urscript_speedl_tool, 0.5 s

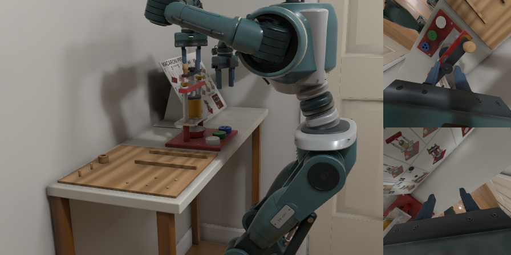R 130 303 1795, 0 100 0, 76 0 65, 59. L -6 192 1526, 0 100 0, -100 0 -9, 34. Base. Camera 455, -1 26 97, 100 3 0

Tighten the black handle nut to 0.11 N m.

speedl(in_tool([0.000, 0.000, 0.000, 0.00, 0.00, 0.00]), a=5) # right
rq_move(118) # right
speedl(in_tool([0.000, 0.001, 0.000, 0.00, 0.00, -1.32]), a=5) # left
rq_move(219) # left
set_base([0.000, 0.000, 0.000])
